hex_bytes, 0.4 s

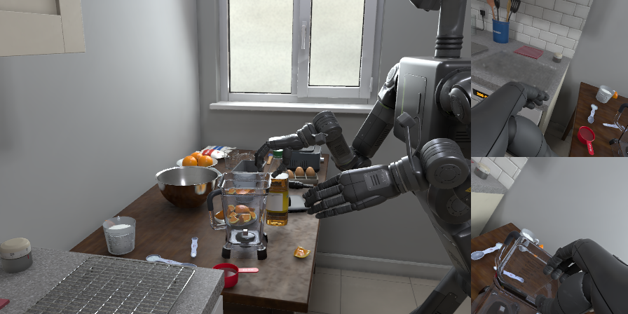R 94 385 1243, -40 91 4, -91 -40 9, 31, tips 15 24 124, 21 69 125, 4 70 125, -12 70 122, -28 72 109. L 197 314 830, -36 62 69, 91 10 39, 96, tips 15 12 123, 21 -106 124, 4 -106 125, -13 -107 122, -28 -104 102. Base. Camera 653, 0 26 96, 100 1 0

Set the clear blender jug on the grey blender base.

8147479657FF7F3819ABF800800800800800800800800800800800800800800800800800800800800800000800800800800800800800800800800800800800800800800800800
